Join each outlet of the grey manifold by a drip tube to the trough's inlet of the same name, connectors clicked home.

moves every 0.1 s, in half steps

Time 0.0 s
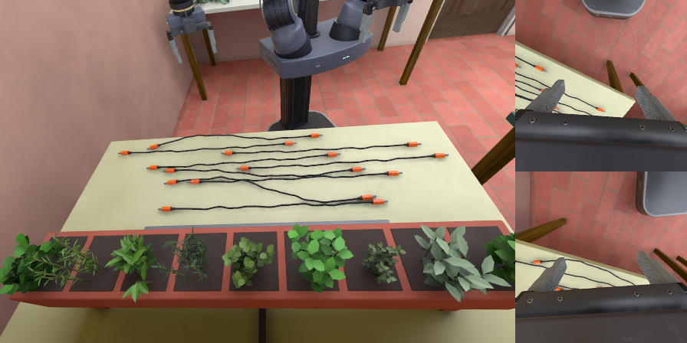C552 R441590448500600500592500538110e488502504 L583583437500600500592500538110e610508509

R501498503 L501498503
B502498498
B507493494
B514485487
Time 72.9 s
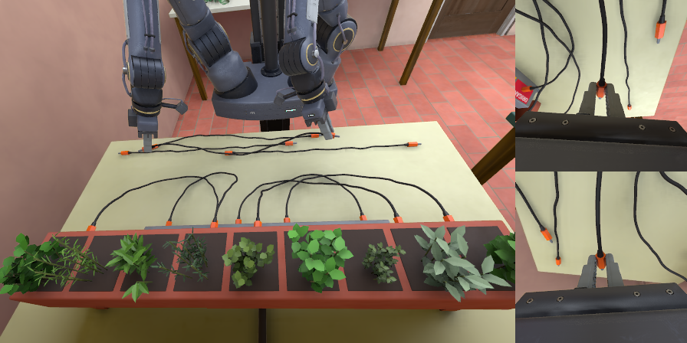C552 R408616371461591484537499407014e438502430 L540615371539591485537500593014e527505432

R556434461500464500500 L463426447500538500500
R561448453500464500500 L458438437498536499500
R566462446500464500500 L453452426498536499500
R570474441500464500500 L451462421500538500500
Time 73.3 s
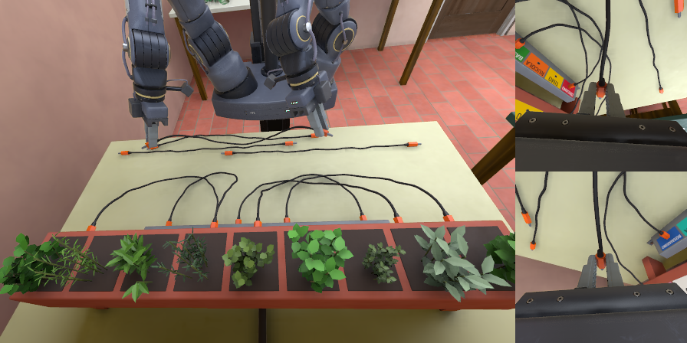C552 R420604361467591474561500420014e436501436 L530602357533591474561500579014e532503432

R573486438500464500500 L453472417500538500500
R574494436500464500500 L451478415499538502500
R568506436500464500500 L454486414499536502500
R565520433498462499500 L457492411498538499500
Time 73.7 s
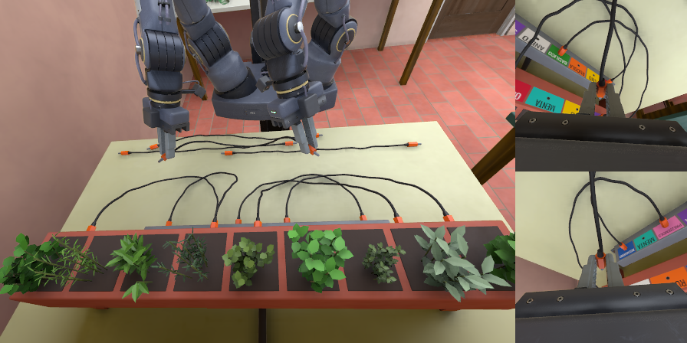C552 R436603347475591467580500440014e441502428 L520597338525591466581500559014e531506422

R551540434498462499500 L465506414498538499500
R538558440500464500500 L473518421499536502500
R523576447500464500500 L484532431499536502500
R508586456498464499500 L494538442499538502500
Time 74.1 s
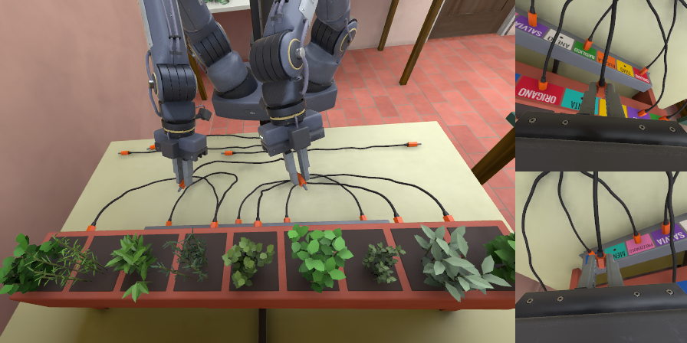C552 R445615333485591461593501465014e445509413 L514601320515591461594499534014e532513409

R500586466499464497500 L500536451499538502500
R499578470501464498500 L501532458500536500500
R498560478500466500500 L500522468498534499500
R499544487498470499500 L500514477497530501500
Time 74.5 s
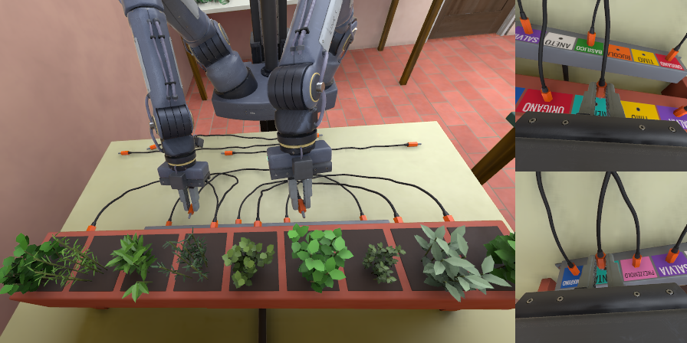C552 R445633325496591459600500491014e438519400 L513608310503591458600499507014e538518400

R500522496498484499500 L502504490499518502500
hold
R502498501
hold
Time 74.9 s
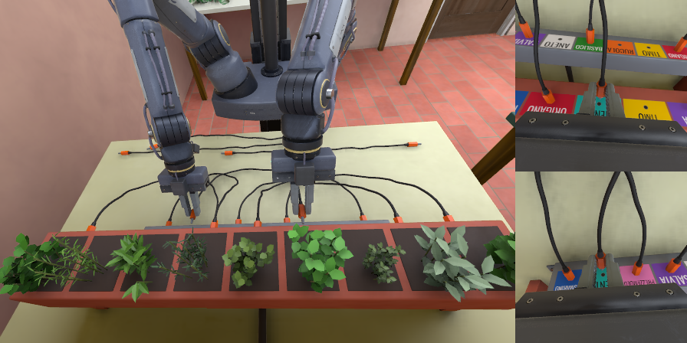C552 R445636324500591458600500498014e435521398 L513609308499591458600500498014e541519398

hold
R501498503
hold
L501500503
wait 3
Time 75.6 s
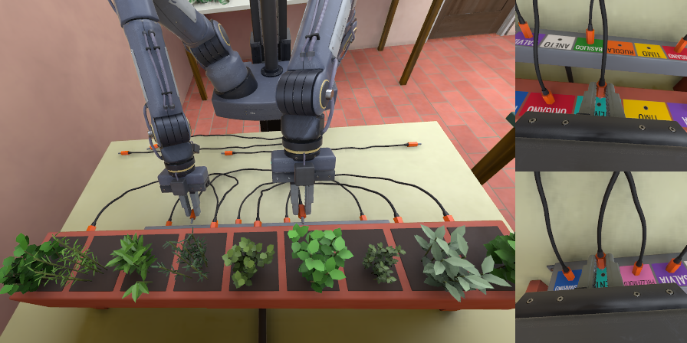C552 R445636324499591458600500498014e435521398 L513609308499591458600500499014e540519398

R501498492500498500500 L499498491
R501498481 L499498480
R500500478 L500498478501502498500
R501498481 L501496481
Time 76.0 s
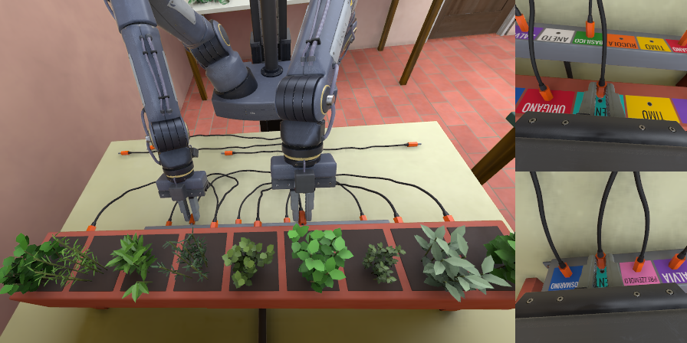C552 R445636320500591458600500499014e434523396 L513609304500591458600499498014e540522396

R500498483 L502498484500500500500
R499498485 L501498485
R501498492 L501498492
L500500494
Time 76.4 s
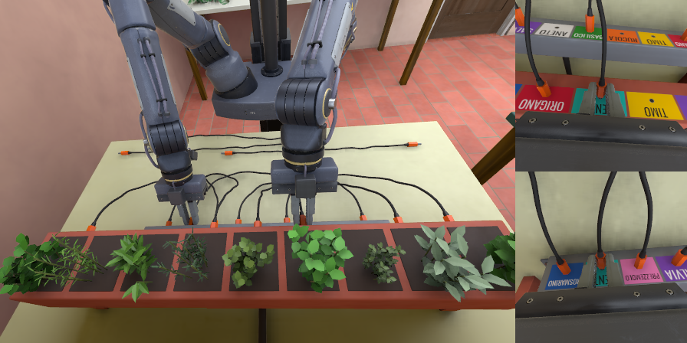C552 R444636318500591459600500499014e433525395 L513609302500591459600499498014e540524394

hold
hold
R501496481496500500500 L502498484496500500500
R501494468491498501500 L503498471491500501500
R504492463489498500500 L503496465491500501500
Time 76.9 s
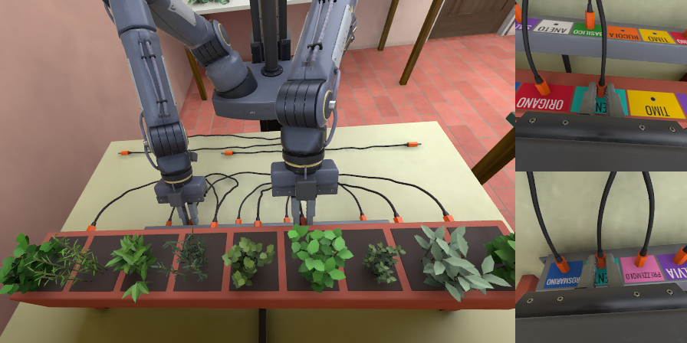C552 R444636317500591458600500499014e434526394 L513609301500591458600499498014e539525393

R504492456 L503496458489500500500
R503490460489500500500 L504496463
hold
R503490465
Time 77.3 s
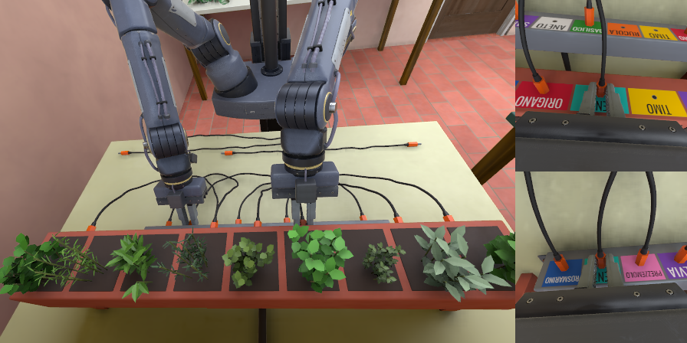C552 R444636316499591458600500499014e434527393 L513609300500591458600499498014e539527391

hold
R504492467490500498500 L503496471
R502494488496500499500 L500498489495500502500
R502498507503500499500 L499500508502500501500
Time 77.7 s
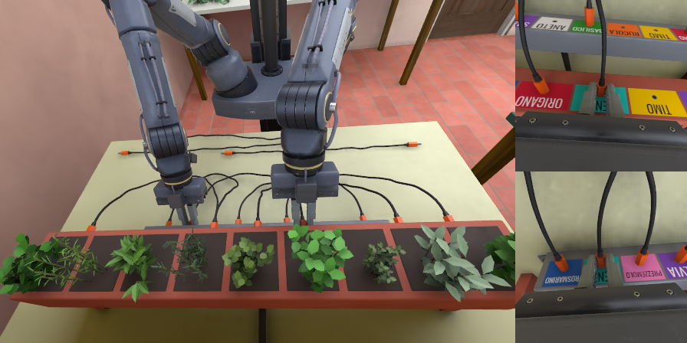C552 R444636316500591458600500499014e433527393 L513609300500591458600499498014e540526391

R502498511504500500500 L499500513504500501500
L499500513
hold
hold
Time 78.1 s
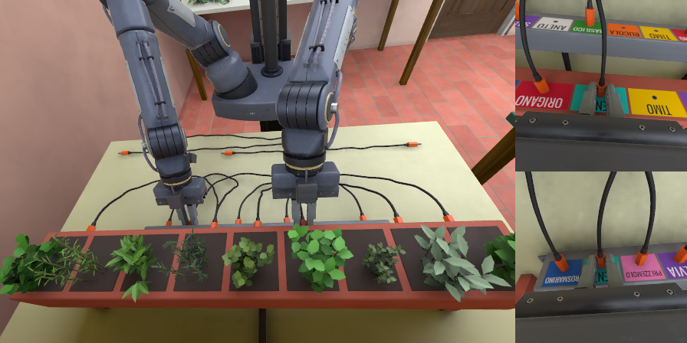C552 R444636316500591459600500499014e433526394 L513609300499591458600500498014e540524392

R502498505502500501510 L500500506503500499510
R501498503 L500500504
R501498503 L500500504502500501500
hold
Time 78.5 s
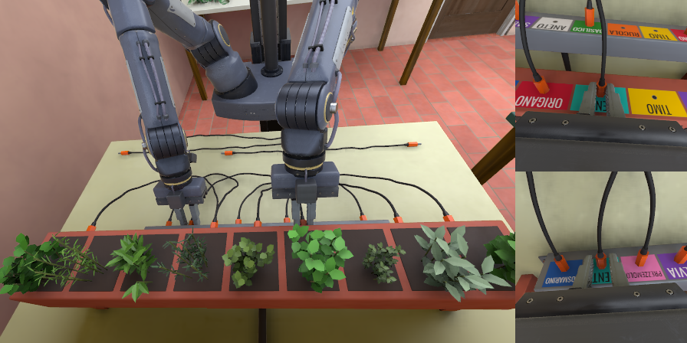C552 R444636316499592460600500499024e433526394 L513609300500591458600499498014e540525392

hold
hold
hold
hold
R501476515500504500500 L502490511500496500500
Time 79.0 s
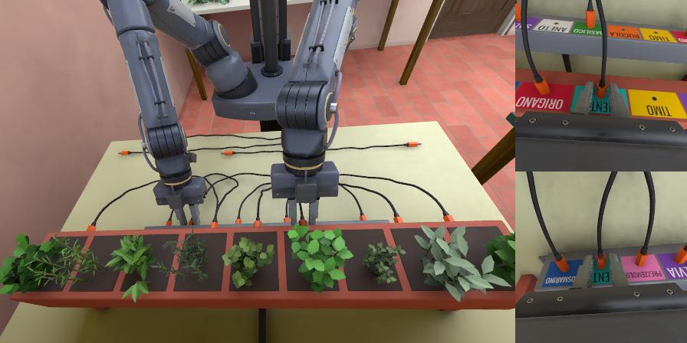C552 R444636316500592460600500499024e433526394 L513609300499591459600500498024e540525392

R501452530500508500500 L500480522500492500500
R504432540498516499500 L503470531500484500500
R502422544500524500500 L509468533500476500500
R506420552500528500500e519448563 L521468540500474500500
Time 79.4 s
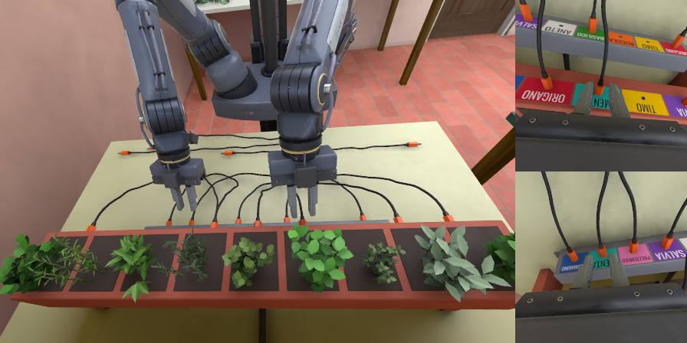C552 R445625323496592460600500490024e436516404 L513604305503591459600500507024e538520398

R507424559500530500500e515452568 L536474550500472500500
R511442560499528502500 L554486560498470499500
R514464559499528502500 L569498565500470500500
R515484555500530500500 L577510566500472500500
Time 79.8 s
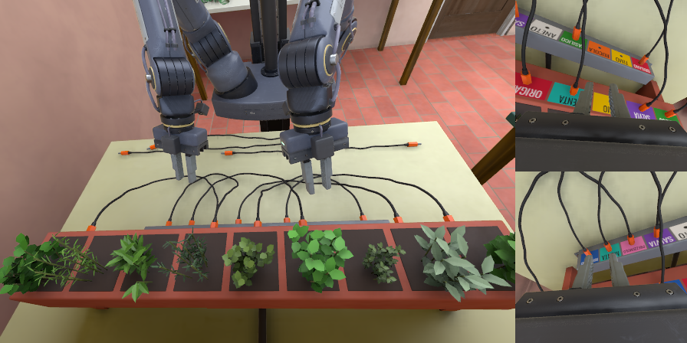C552 R447610336486591461594500466024e440507418 L525600318513591461595500531024e540512408

R515500551500530500500 L581516563500472500500
R514510546500528500500 L579520561501472498500
R513514544500528500500 L578522560501470498500
R513514544500530500500 L578522560500470500500
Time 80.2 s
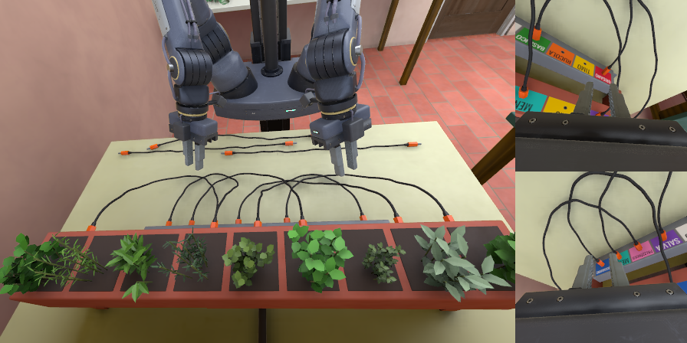C552 R450611347478591465584500446024e446504422 L542605331521591465586500551024e543507416

R515514544499530502500 L578520560500472500500
R517514545499530502500 L579522561500472500500
R515514544500528500500 L578522558500472500500
R513514544500528500500 L576522557501470498500
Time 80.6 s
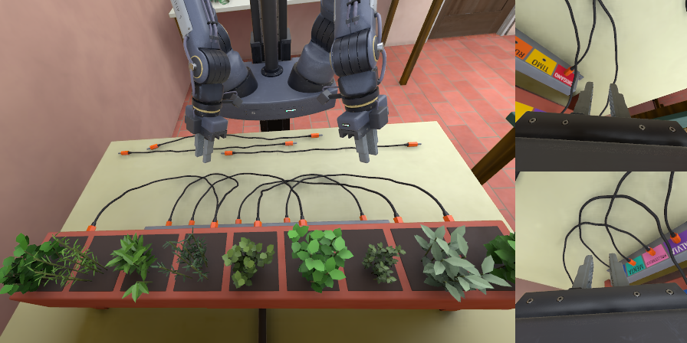C552 R453615356471591471570500429024e453503423 L559610344528591470573500568024e546504421

R513514544500530500500 L578522560501470498500
R513514544500530500500 L578520560500472500500
R515514544500528500500 L576520557500472500500
R513514544500528500500 L578522560501472498500
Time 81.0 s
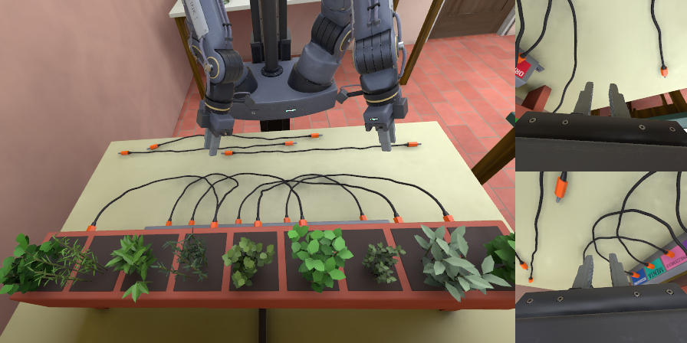C552 R456618365464591478553500415024e459503424 L576615357534591477556500583024e548503423

R514514542500528500500 L578522560501472498500
R512516546500530500500 L578522560498470499500
R515516544500530500500 L576524557498470499500
R515522544500528500500 L575530557501472498500
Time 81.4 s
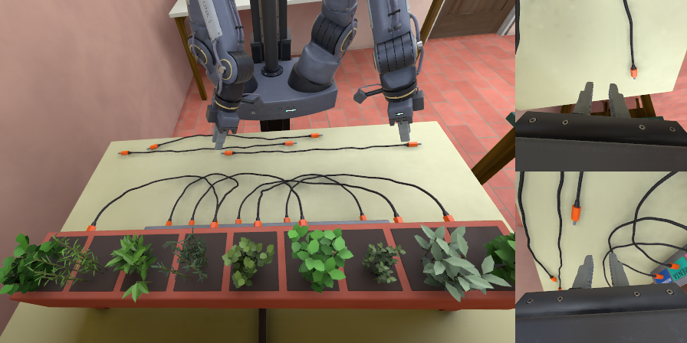C552 R459622375460591486532500405024e466504424 L593620370539591484536500593024e550504421

R513528544500528500500 L573536556501472498500
R512536541500528500500 L565540549500472500500
R511544539500528500500 L554544542500472500500
R508544529500528500500 L537546532500470500500
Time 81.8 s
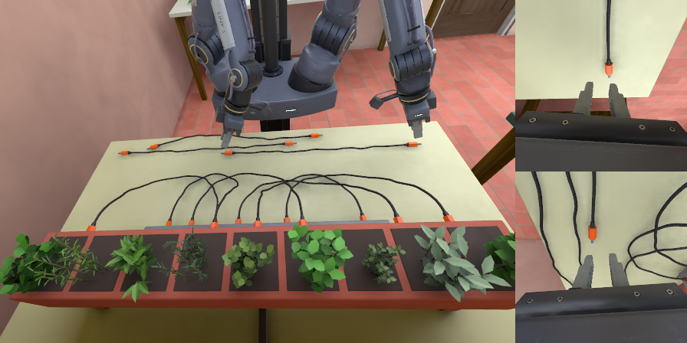C552 R462630383458590495511500401024e475507421 L608629380542591493516500599024e553509411

R505538519500528500500 L521540519500472500500
R502522511501518498500 L508520507501484498500
hold
R499498504500500500500
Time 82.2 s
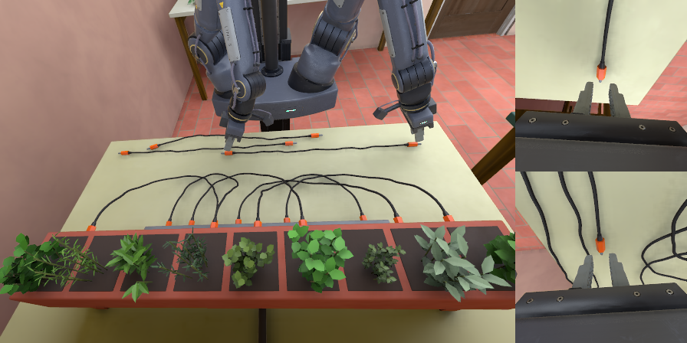C552 R462635386458591501498500400024e479511417 L611635383543590499502499600024e553514403

R499498502
L499500502
hold
R497500501e491500495
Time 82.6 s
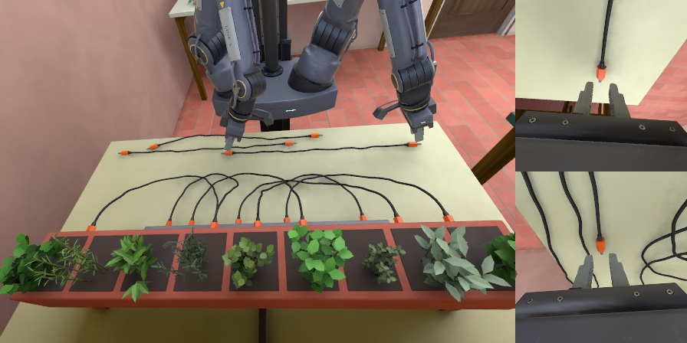C552 R463635386457590501498500400024e480511417 L611635383543590499502499600024e553514403

R496500500
hold
hold
hold
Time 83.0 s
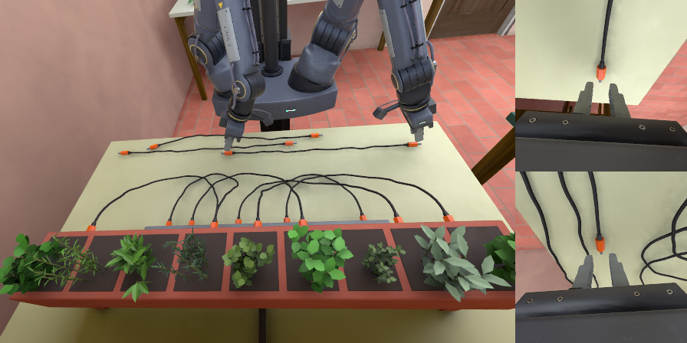C552 R462635386457590501498500400024e478511417 L611635383543590499503499600024e553514403

R499510502 L499510502
R499524502 L498522499
R499530502 L498528499
R499528502 L499526502499500502500
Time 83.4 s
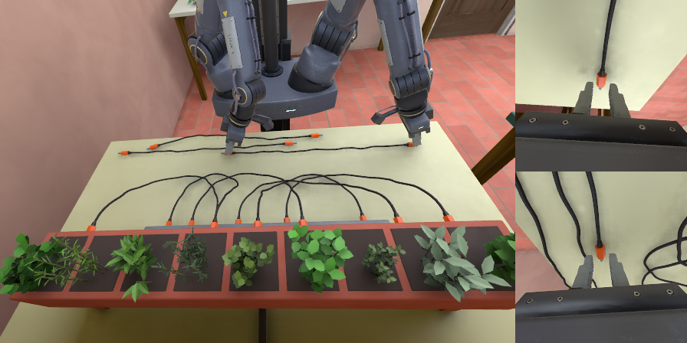C552 R462640386457590501498500400024e482514414 L610640382543590499502499600024e553517399

R499524502 L499524502
R499522502 L499522502
R499514502 L497512501
hold
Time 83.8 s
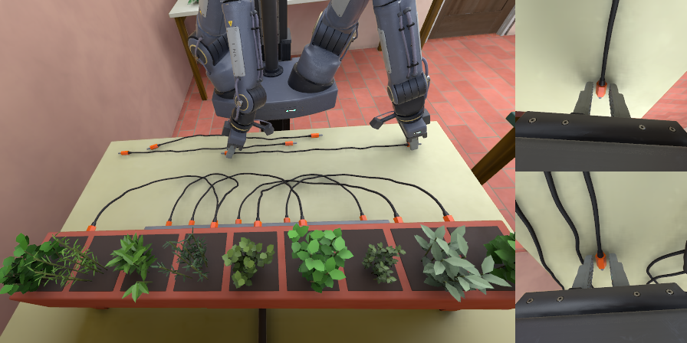C552 R462644386457590501498500400024e485517411 L610644382542591499503500600024e553521395

hold
R499498502501500498476 L499498502498500499476
hold
hold
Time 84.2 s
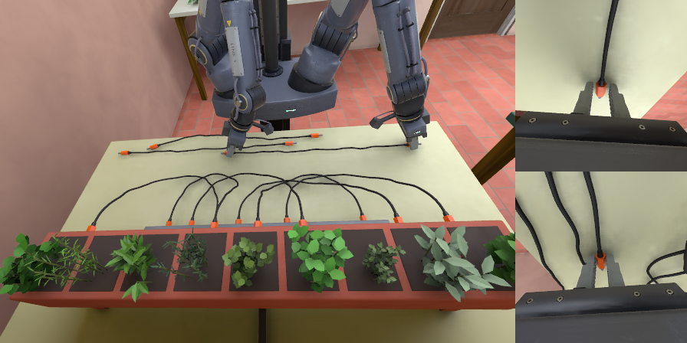C552 R462644386458591501498500400015e484517411 L610644382542591499503500600024e553521395

hold
hold
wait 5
L498496499
hold
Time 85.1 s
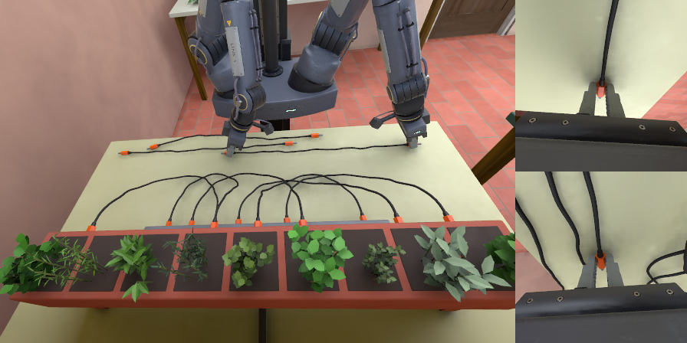C552 R462644386458591501498500400014e484517411 L610644382542591499503500600014e553520395

hold
hold
R503478499497494501500 L494478500498504499500
R508454497496488500500 L489454496497512501500
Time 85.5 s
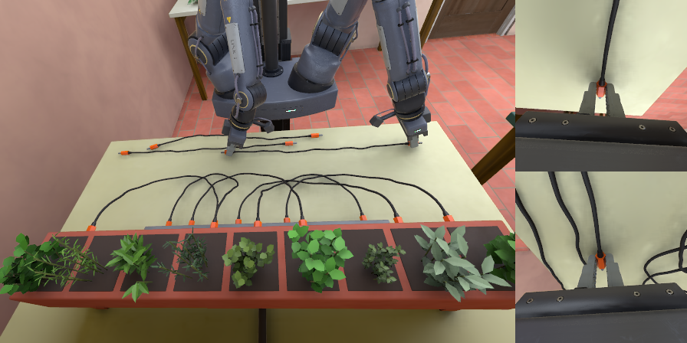C552 R463641385458591499501499400014e484516412 L610641382542591497505501600014e552519397

R514434497494480500500 L483432494496522500500
R517420494492472499500 L481418493494528500500e511434599
R521408489492468499500 L475408486491530501500e522432620
R527410485492470499500 L470408482490530503500e530444627
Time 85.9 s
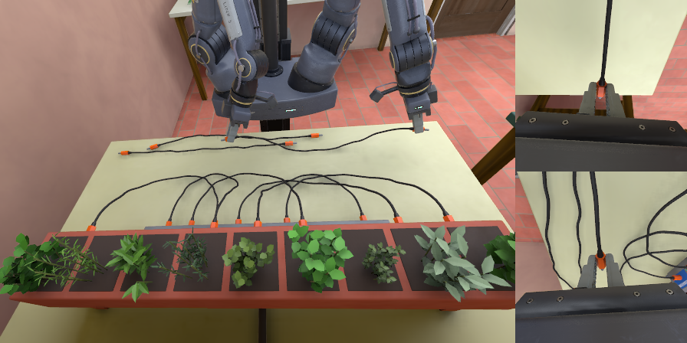C552 R467623383461591485522493403014e474504428 L605622379539591483526507596014e555505418

R535414475492470499500 L463412473493530502500e538460624
R543422467493470497500 L458418464493530502500e546478608
R551434457493468497500 L450428453492530503500
R557450451493468497500 L443440443494530504500
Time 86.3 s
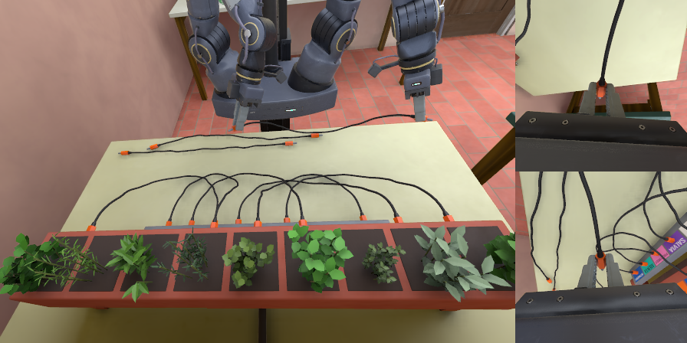C552 R478607375468590471544487411014e463500437 L595606370531590470547513587014e565499442

R564466445493470497500 L436454437494530504500
R567476438493470495500 L430464430492532505500
R569486437491468495500 L430474430492532505500
R569490437492468493500 L429478430493532506500
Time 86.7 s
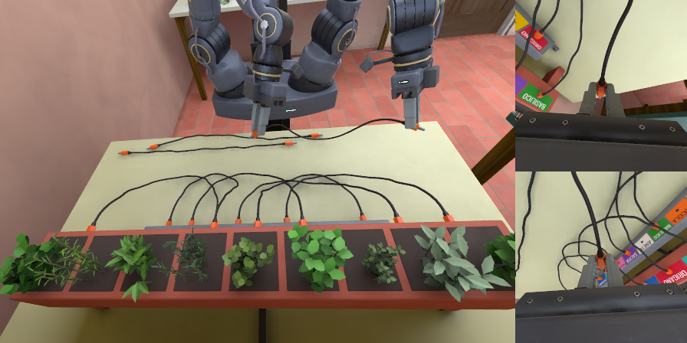C552 R491603363477589461561482423014e466501434 L582599356521589460564518575014e567499442

R569494437494468493500 L430482430495530507500
R572496436494468493500 L429482428495530507500
R569502437494470493500 L431486428493530506500
R572508436495468492500 L427490427493532508500
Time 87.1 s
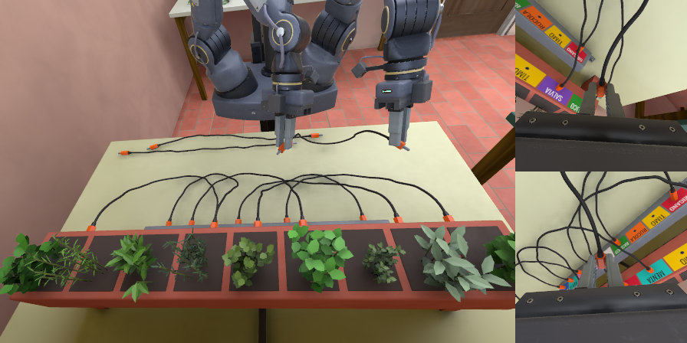C552 R509603347493588453578476442014e472505425 L565596338505588453580525555014e564501433

R569520439495468492500 L433498429495532509500
R566534440495470492500 L437504431496532509500
R561552447495470492500 L443516437496530509500
R557564453495468492500 L451524444495530507500
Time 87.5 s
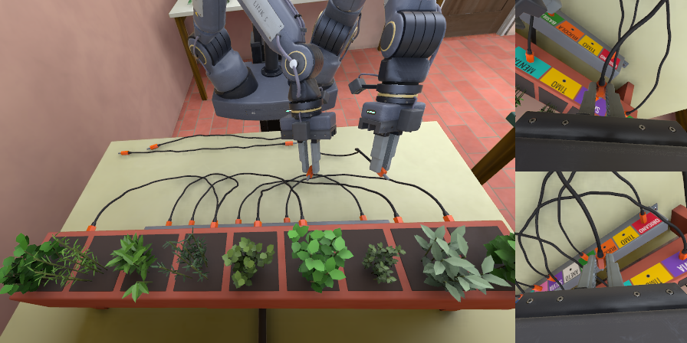C552 R523612334509586451588469463014e477512413 L552598323488587452589531534014e565505419

R549574461497468490500 L457530451495530507500
R546580464497468490500 L457534456496532509500
R540576468497470490500 L456532459498532510500
R538570474499470491500 L452526464499530508500
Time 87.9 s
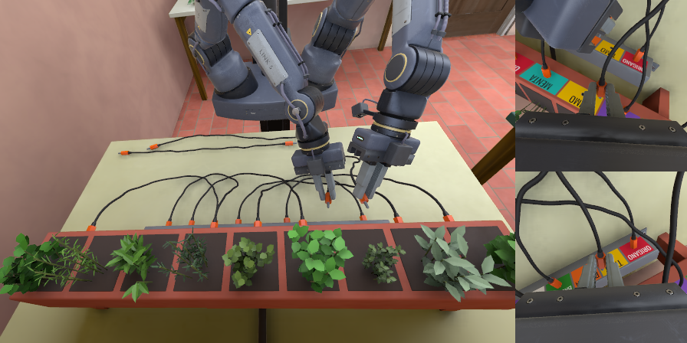C552 R533627327524585453592464483014e479525398 L544605313473585454592537515014e570514407

R531554482499470491500 L453516471500528506500
R521538489498474493500 L460510480500524506500
R510518497500486496500 L478502491499514504500
R502504501
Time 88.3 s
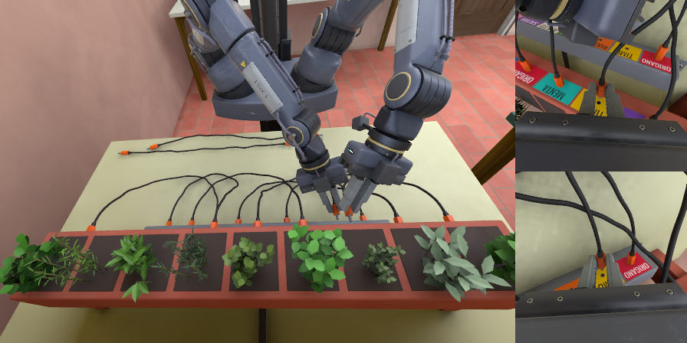C552 R538636323537583458591459499014e474534388 L536608308462583459591541499014e573520399

L497496503
hold
hold
hold
R499500491 L499500491
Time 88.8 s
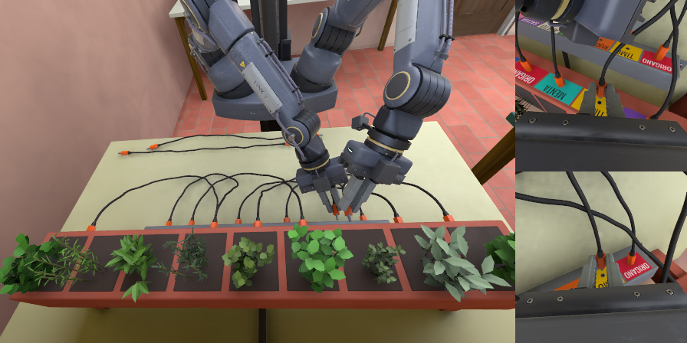C552 R538636323536583458591459499014e473534388 L536608308463583459591541499014e573520399

R499500480 L498500482502502501500
R498500478500498500500 L497500480
R497498480 L499498480
R498496484e484518485 L500498483
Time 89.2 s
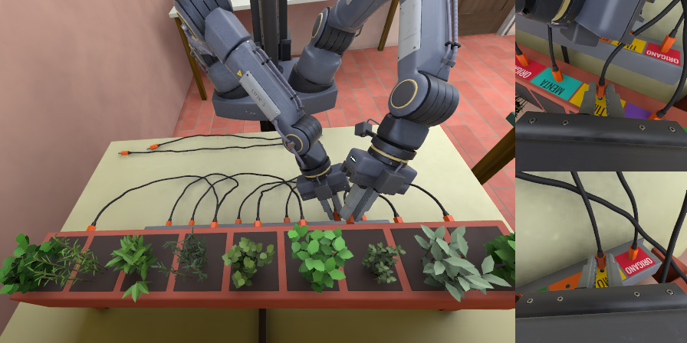C552 R538636318537583458591460500014e471538385 L536608303462583460591541498014e572523396

R497498486 L499498485
R497498490
hold
L500496496
hold
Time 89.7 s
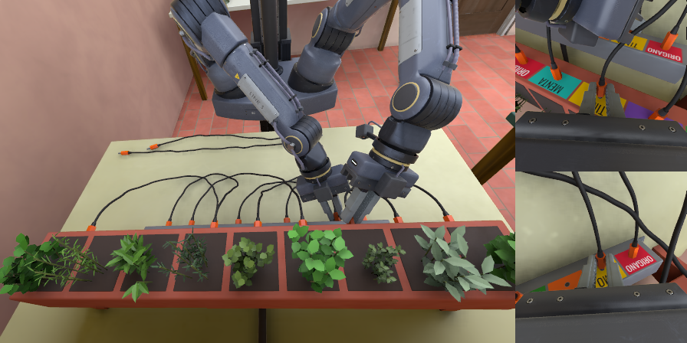C552 R538636317537583459591460500014e469540383 L536608302462584461591541498014e571524394

R499500491498502499500 L500496494
R497498480496504499500 L500496483494498500500
R494496466492504499500 L500494472489496500500
R493496457489504500500 L500492466489494500500
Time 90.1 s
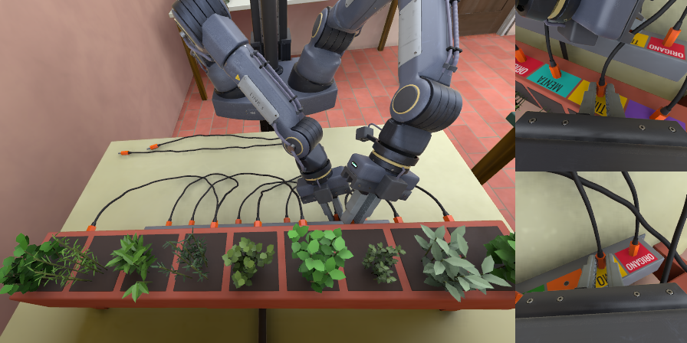C552 R538636316536583458591459499014e470540383 L536608301462583460591541498014e571525393

R491496451 L503490460489494500500
R491494451490504498500 L503490460
hold
hold
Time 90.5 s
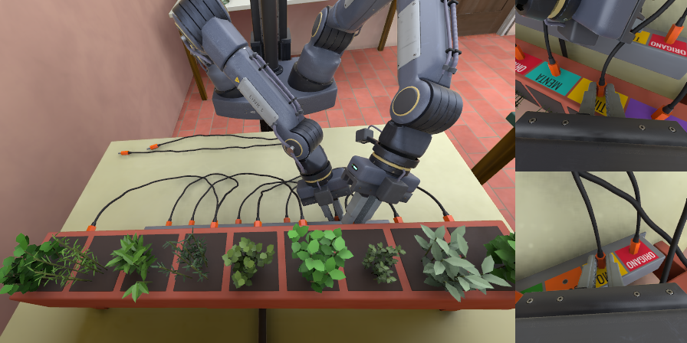C552 R538636315536583458591460500014e469542382 L536608300462583459591541498014e570527392

R496496488496502499500 L502494490496498500500
R501498509503500499500 L501496509502502501500
R503498514502498501500 L500496511504502500500
R502500511502498501500 L498496510
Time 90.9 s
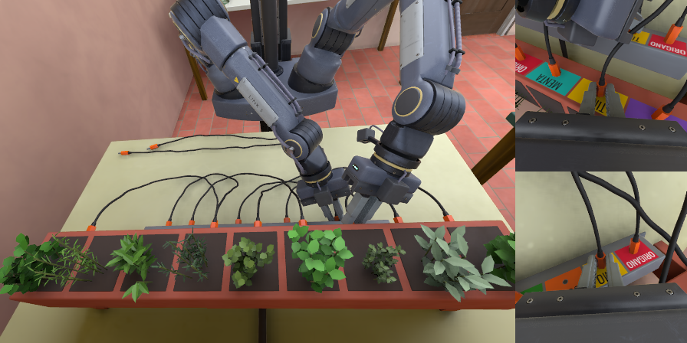C552 R538636315537583458591459499014e469540382 L536608300462584461591541498014e571525393

hold
hold
R500500506502500501510 L498496506500500500510
R499500504 L497496501
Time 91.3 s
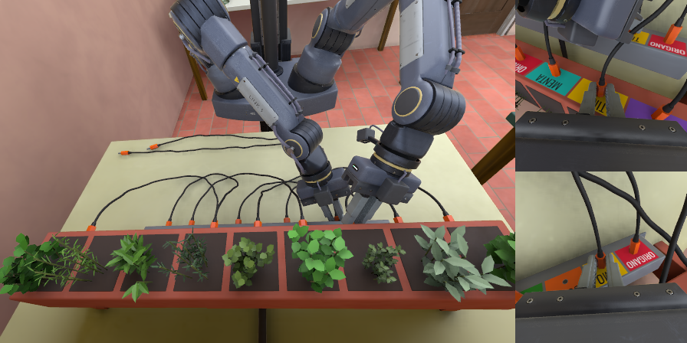C552 R538636315537583458591459499014e469540382 L536608300462584461591540498014e571525393

hold
R499498502
hold
hold
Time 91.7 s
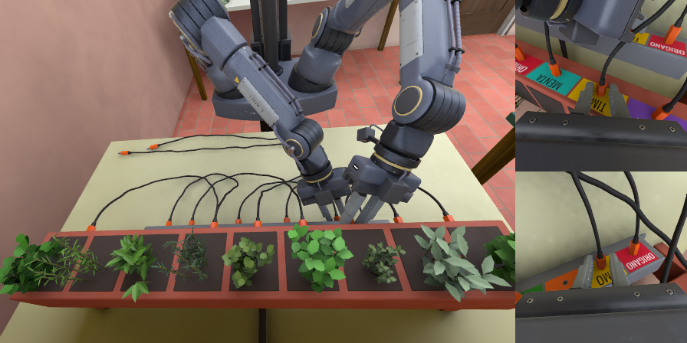C552 R538636315537584459591460499024e469541382 L536608300462584461591541498024e571525393

hold
hold
R490478515 L508490512500498500500
R480456529500504500500 L520482521500494500500
R470434538499512502500 L530472527499488497500
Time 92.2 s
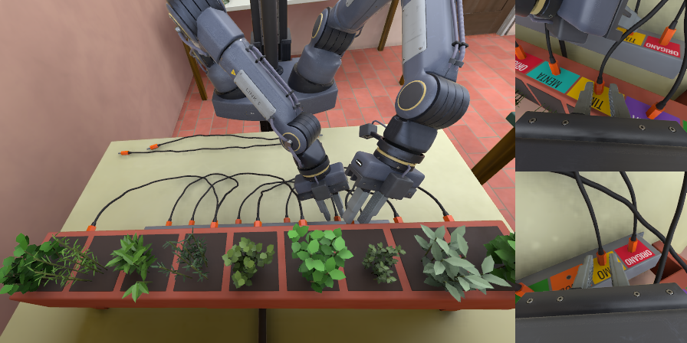C552 R536631318536584459591459498024e468536385 L538606302463584460591541500024e572523395

R461426541500520506500 L532468527500482494500
R447422542500522506500 L533468532500478494500
R437426546502524507500 L529472535500478494500
R426440548502524507500e472440562 L521480540500478494500
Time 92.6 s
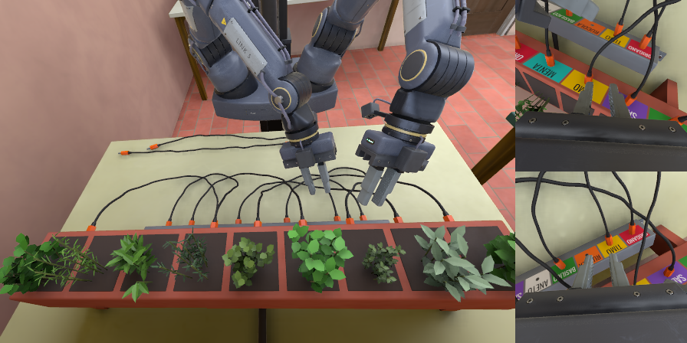C552 R527618326527585454592463486024e466519400 L544601307471585456592537512024e570515404

R417454549502522507500e466448560 L512486546500478494500
R408470548502522507500e469456559 L502494550503476493500
R405484547502524505500 L493504551503476493500
R401496545502524505500 L484510552502478494500
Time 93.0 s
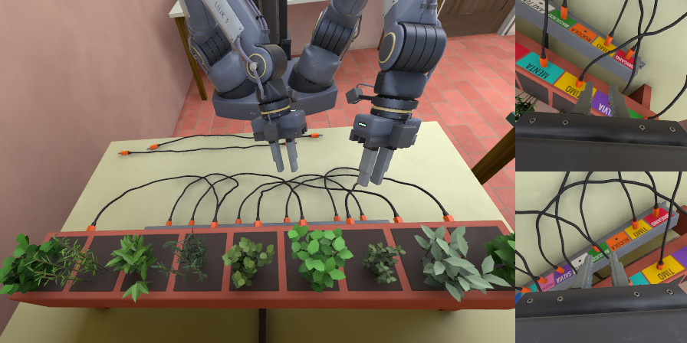C552 R506609337514586451589467467024e459508413 L546599318485587453590532530024e564508413

R404506542502522507500 L480514552502478494500
R401510541503522508500 L477516553502478494500
R400510543504522506500 L475516553502478494500
R402510542502522505500 L476518551503478493500
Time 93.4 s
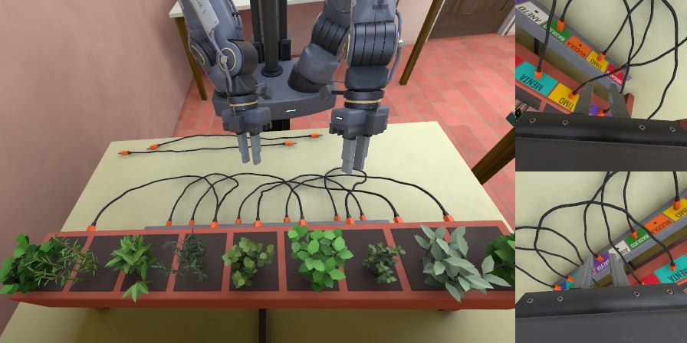C552 R484610346502588452583472452024e454504422 L541603330496588452585528545024e554504420

R404512542502524505500 L477518553503478493500
R402512543504524506500 L477516553502478494500
R402510542504522506500 L478516552504478495500
R401510541504522506500 L478518552504476495500
